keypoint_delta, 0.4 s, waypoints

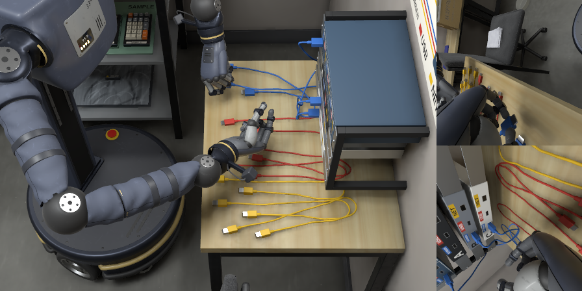R 79 1252 917, 41 -36 84, 49 86 13, 11, tips 15 28 124, 15 66 125, 6 43 75, -10 40 67, -22 39 60. L -13 1350 1078, 51 86 2, 37 -24 90, 7, tips 17 -32 106, 18 -63 107, 6 -45 63, -10 -43 56, -22 -42 51. Camera 1394, -2 84 55, 100 3 0

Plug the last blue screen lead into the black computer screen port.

R500475483457544532459553526t500499500i500501500m500500500r500500500l500500500 L493495477527479489526483508t501489495i502511495m500500500r500500500l500500500
